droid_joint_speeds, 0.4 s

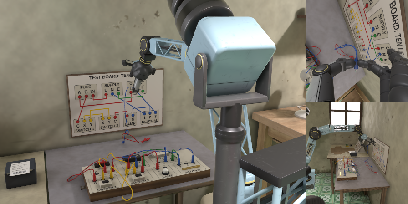R joints 26 17 27 73 -7 57 32, 852 -69 1170, 57 1 -82, 70 -54 47, 4, tips 0 -16 158, 30 95 177, 0 11 160, -30 94 177. Torso joints 239. Camera -469 645 1519, 82 -51 -27, -53 -85 0

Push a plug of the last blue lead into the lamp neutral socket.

[-0.04, -0.09, -0.04, -0.20, -0.01, -0.02, 0.05, 1.00, 0.000, 0.000, 0.000, 0.000, 0.000, 0.000, 0.000, 0.000, 0.000, 0.000, 0.000, 0.000, 0.000]
